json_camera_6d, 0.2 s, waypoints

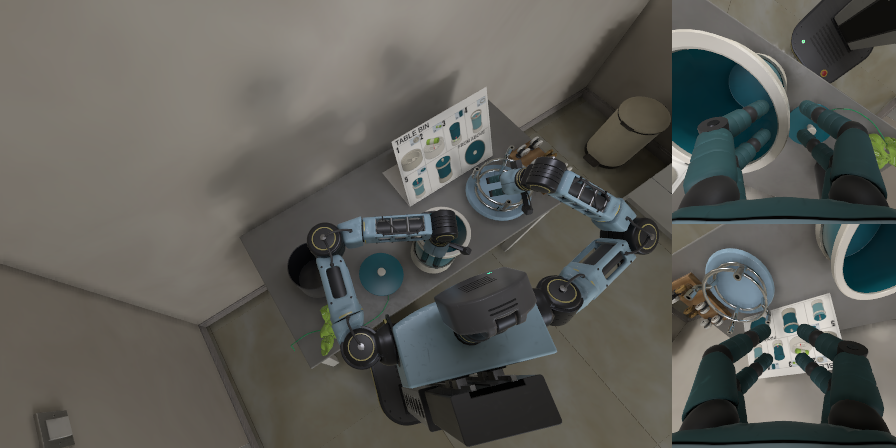R 480 -115 1045, -1 -2 100, -97 23 -1, 26, tips 19 -21 131, 19 21 131, -19 21 131, -19 -21 131. L 307 88 1119, 14 38 92, -46 85 -28, 31, tips 19 23 131, 19 -23 131, -19 -23 131, -19 23 131. Base. Camera 1313, -9 -39 -91
{"right": {"position": [0.480, -0.115, 1.045], "rotation": [0.233, 0.972, 0.018, -0.972, 0.233, -0.006], "gripper": 0.026, "thumb": [0.019, -0.021, 0.131], "index": [0.019, 0.021, 0.131], "middle": [-0.019, 0.021, 0.131], "ring": [-0.019, -0.021, 0.131]}, "left": {"position": [0.307, 0.088, 1.119], "rotation": [0.878, 0.378, -0.294, -0.456, 0.846, -0.275], "gripper": 0.031, "thumb": [0.019, 0.023, 0.131], "index": [0.019, -0.023, 0.131], "middle": [-0.019, -0.023, 0.131], "ring": [-0.019, 0.023, 0.131]}, "base": [0.000, 0.000, 0.000]}

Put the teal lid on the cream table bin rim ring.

{"right": {"position": [0.480, -0.115, 1.045], "rotation": [0.226, 0.974, 0.014, -0.974, 0.226, -0.006], "gripper": 0.027, "thumb": [0.019, -0.021, 0.131], "index": [0.019, 0.022, 0.131], "middle": [-0.019, 0.021, 0.131], "ring": [-0.019, -0.021, 0.131]}, "left": {"position": [0.294, 0.076, 1.092], "rotation": [0.878, 0.378, -0.294, -0.456, 0.846, -0.276], "gripper": 0.049, "thumb": [0.019, 0.033, 0.131], "index": [0.019, -0.033, 0.131], "middle": [-0.019, -0.033, 0.131], "ring": [-0.019, 0.033, 0.131]}, "base": [0.001, -0.001, -0.001]}
